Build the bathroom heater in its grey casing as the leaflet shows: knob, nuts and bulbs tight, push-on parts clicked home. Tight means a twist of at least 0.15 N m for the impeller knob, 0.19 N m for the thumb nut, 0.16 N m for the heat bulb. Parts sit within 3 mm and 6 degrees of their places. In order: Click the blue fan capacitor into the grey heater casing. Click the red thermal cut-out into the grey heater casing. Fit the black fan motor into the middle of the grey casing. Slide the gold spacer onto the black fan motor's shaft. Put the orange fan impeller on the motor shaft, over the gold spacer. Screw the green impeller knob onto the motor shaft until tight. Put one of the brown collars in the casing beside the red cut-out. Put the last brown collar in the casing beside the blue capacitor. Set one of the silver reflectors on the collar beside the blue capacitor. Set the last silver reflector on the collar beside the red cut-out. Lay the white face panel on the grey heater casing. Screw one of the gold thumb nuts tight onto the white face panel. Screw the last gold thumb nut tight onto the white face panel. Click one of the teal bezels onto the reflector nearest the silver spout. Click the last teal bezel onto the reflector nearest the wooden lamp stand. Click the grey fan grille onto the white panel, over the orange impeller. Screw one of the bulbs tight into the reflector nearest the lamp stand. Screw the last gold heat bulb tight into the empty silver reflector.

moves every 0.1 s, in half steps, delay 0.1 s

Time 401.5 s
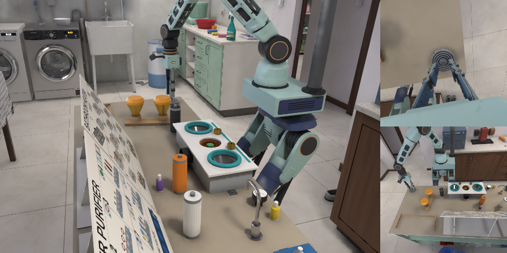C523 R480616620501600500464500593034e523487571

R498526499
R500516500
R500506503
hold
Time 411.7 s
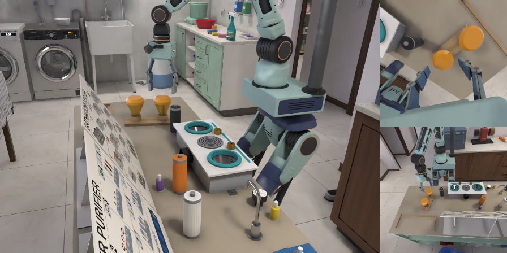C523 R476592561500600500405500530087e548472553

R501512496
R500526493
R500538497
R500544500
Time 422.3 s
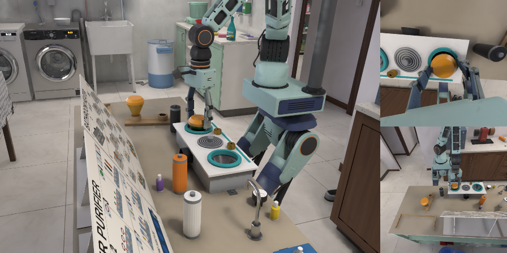C523 R512602508501600500431501573080e570472532

R499500502499396502500
R500500500500394500500
R500500500500392500500e488498513
R500500500500394500500
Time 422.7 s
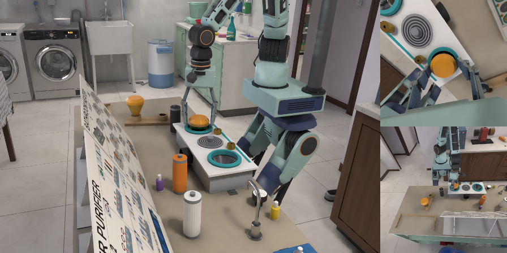C523 R512602508501600500400501500080e566470538

R501500498500394500500
R498500499500402500500
R500500500500440500500
R500500500499480502486
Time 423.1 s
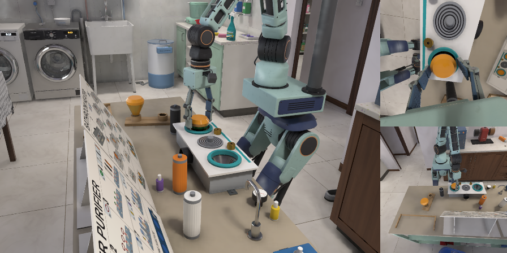C523 R512602507501600500430501428080e563470541

hold
hold
hold
hold
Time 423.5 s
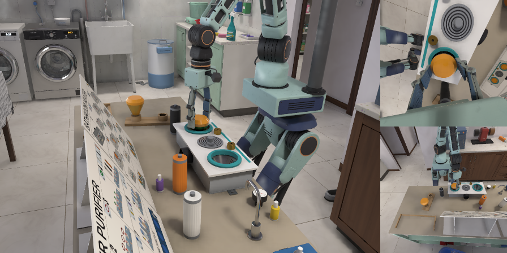C523 R512602508501600500437500422070e563470542

hold
R500500500500508500500
R500500500500546500500
R500500500501586498500
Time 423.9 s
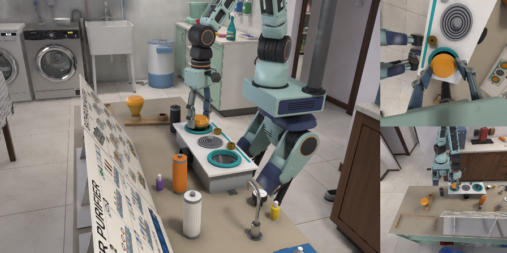C523 R512602508501600500432500427070e563470542

R498500499501604498500e514504478
R500500500500606497500
R500500500500608497500
R500500500500608497500e515506474
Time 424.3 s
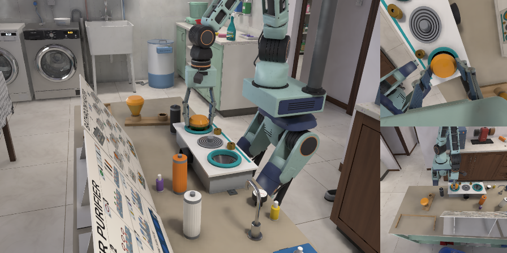C523 R512602508500600499400500496070e566470538

R500500500500606497500
R500500500500606497500
R500500500500606497500
R500500500500606497500
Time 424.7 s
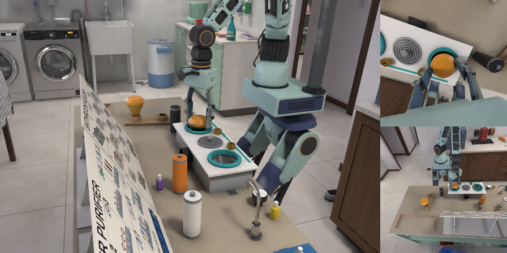C523 R512603508500600500429500570070e569471533

R500500500498606499500e519512472
R500500500498606499500
R500500500498604499500
R500500500498604499500e523516470
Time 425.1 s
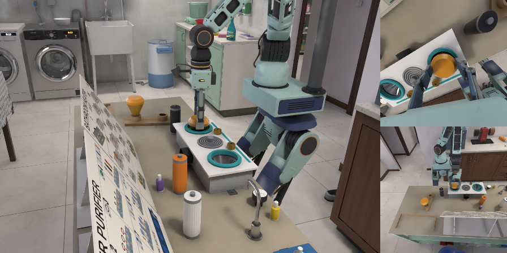C523 R512603508501600500503500600070e573474527

R500500500500606500500
R500500500500606500500
R500500500500606500500
R500500500502606501500e530528460
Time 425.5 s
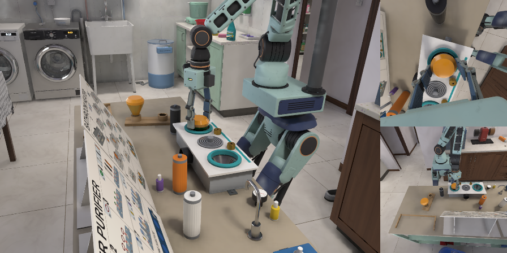C523 R512603508502600499574499567070e578478520

R500500500502606501500
R500500500503606500500
R500500500501606498500e528538456
R500500500500598500500
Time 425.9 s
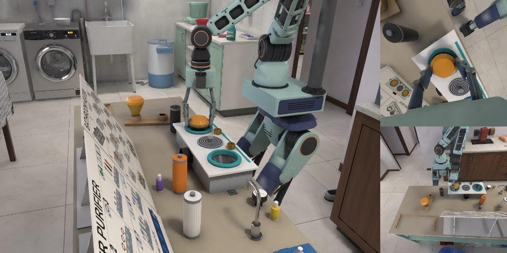C523 R512603508501600500600499491070e584484511

R500500500500560500500
hold
R500500500501502498500
hold
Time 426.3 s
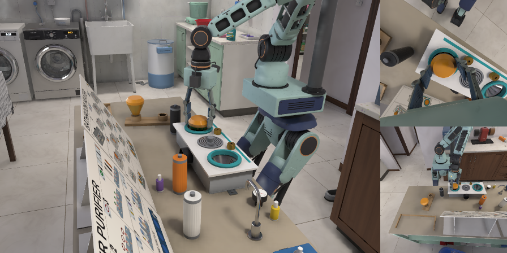C523 R512603508501600499590499456070e587489506

R500500500500500500500
hold
R500500500500500500510
hold
hold
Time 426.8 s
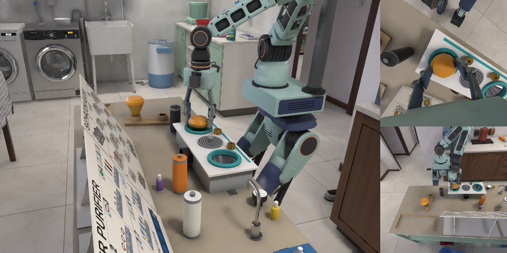C523 R512603508501600500590499456075e587490506

hold
R500500500500492500500
R500500500500454500500
R500500500500416500500
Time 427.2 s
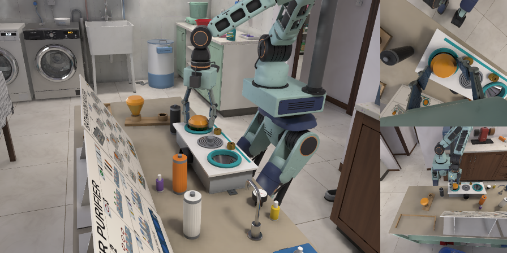C523 R512603508501600500595499470080e586488508

R500498500500398500500e478466536
R500498500499394502500
R500500500499394502500
R499500502500394500500e475474536
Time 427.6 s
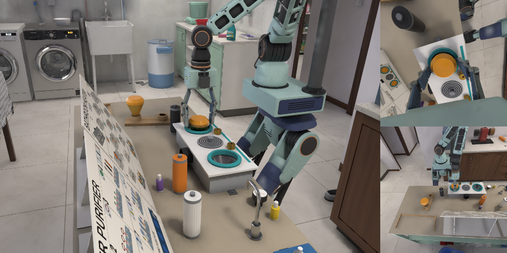C523 R512603508501600500592500538080e582482514

R497500500500396500500
R500500500500396500500
R500498500500394500500
R500500500500394500500e480484530
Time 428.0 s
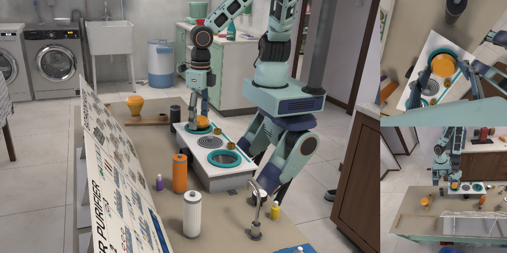C523 R512603508501600500535500594080e577476522

R500500500500396500500
R500500500500394500500
R500500500499394502500
R500500500500394500500e482490524
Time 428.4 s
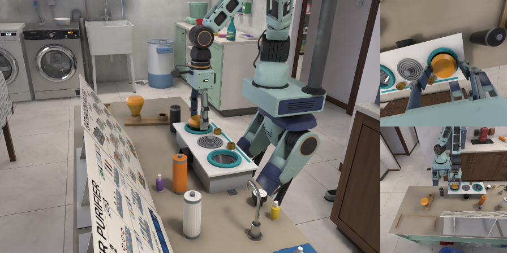C523 R512603508501600500456500590080e571473529

R500500500500396500500
R500500500500396500500
R500500500500394500500
R500500500500394500500e487496518
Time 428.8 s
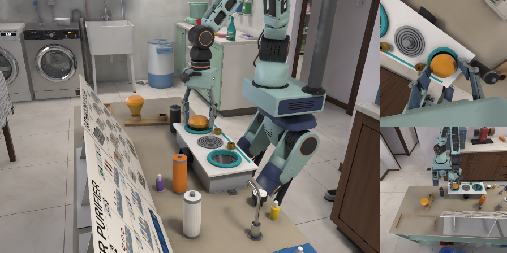C523 R512603508501600500405501530080e567471535

R500500500500394500500
R500500500500394500500
R500500500499394502500
R500500500499402502500
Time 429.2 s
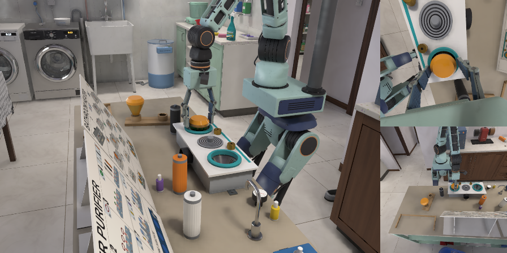C523 R512603508501600500413501451080e564470539

R500500500500440500500e496498505
R500500500500480500486
hold
hold
